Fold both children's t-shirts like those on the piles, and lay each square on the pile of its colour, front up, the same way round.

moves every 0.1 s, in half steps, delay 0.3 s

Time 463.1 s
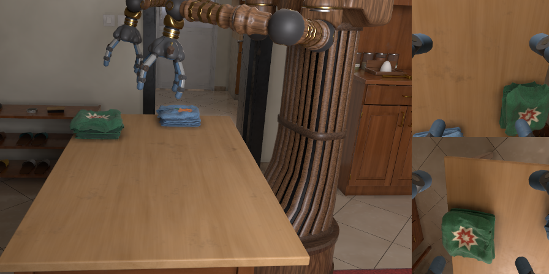C519 R413575733479598492580512441170t500405679i595500679m500595679r406500679e481498824 L466574620480598492443482420170t500595679i594500679m500405679r406500679e569516561

R527498508 L521502446e498490502
R526500506 L518502451e494490503
R522500506 L516502457e490490505
R514500501 L510502473e477488510
Le465484515
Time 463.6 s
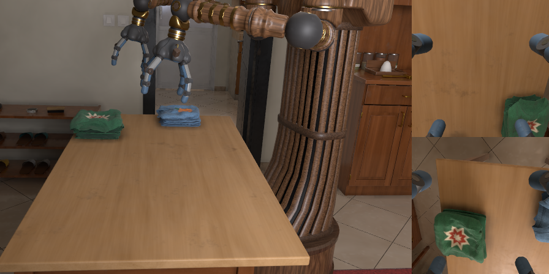C519 R421574736479598492580512441170t500405679i595500679m500595679r406500679e484496829 L472574604480598492443482420170t500595679i594500679m500405679r406500679e581517556

R502500498
R502500498502500500500
R502500498
hold
hold
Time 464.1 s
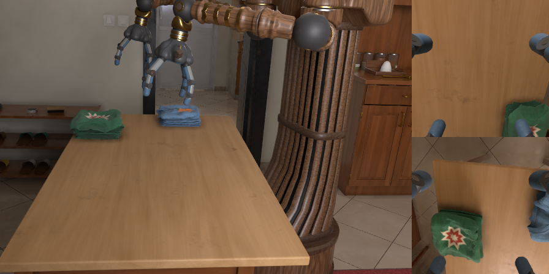C519 R424574737480598492580512441170t500405679i595500679m500595679r406500679e485495831 L474574599480598492443482420170t500595679i594500679m500405679r406500679e585518554

hold
L500504496
hold
L502502498
hold
hold
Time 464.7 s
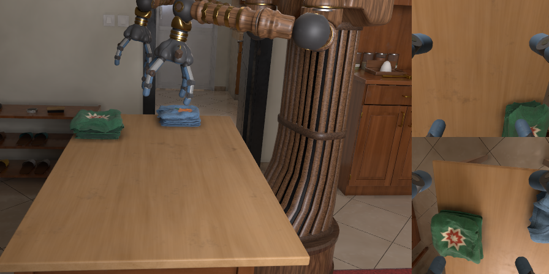C519 R424574737480598493580512441170t500405679i595500679m500595679r406500679e485495830 L474574599480598492443482420170t500595679i594500679m500405679r406500679e585518554

Rt500507502i497501501m500497502r502500501
Rt500536509i487502506m500480507r514501506
Rt500568507i460503511m499461511r539502511
Rt500590492i452504510m499452510r549503510
Rt500587473i451504504m499457505r548503503
Ri470502500m500470500r526502500
Rt500524485i489501500m500485499r509501500
